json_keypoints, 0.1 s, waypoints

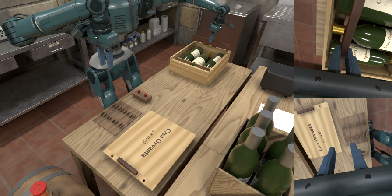R 360 -359 1169, 0 -1 -100, -100 0 0, 32. L 384 538 968, -18 -1 -98, 2 -100 0, 11. Base. Camera 886 -761 1537, -49 60 -63, 77 64 0
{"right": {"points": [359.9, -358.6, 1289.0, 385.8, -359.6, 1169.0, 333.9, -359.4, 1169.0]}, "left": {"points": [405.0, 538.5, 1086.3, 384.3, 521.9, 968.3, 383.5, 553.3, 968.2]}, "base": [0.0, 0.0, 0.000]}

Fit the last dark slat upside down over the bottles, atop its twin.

{"right": {"points": [360.5, -359.5, 1289.2, 385.8, -359.6, 1169.1, 334.0, -359.4, 1169.3]}, "left": {"points": [406.6, 538.7, 1078.8, 385.0, 527.8, 960.9, 384.5, 547.8, 960.8]}, "base": [0.0, -0.4, 0.000]}
